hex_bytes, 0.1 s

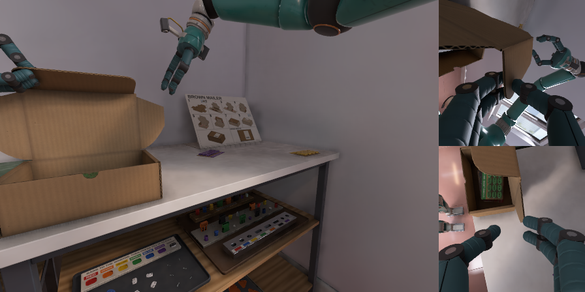R -121 -66 483, -43 89 -16, -43 -5 90, 30, tips 0 -24 145, 12 23 147, -12 23 147. L -329 -66 331, 88 30 36, 11 -88 45, 0, tips 0 7 143, 12 -7 147, -12 -6 147. Base. Camera 952, 0 18 98, 100 0 0

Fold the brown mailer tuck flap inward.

800800800800800800C338008008008008008008008008008028327EF7547B86CEFFF80081080D800800800800800800800800800
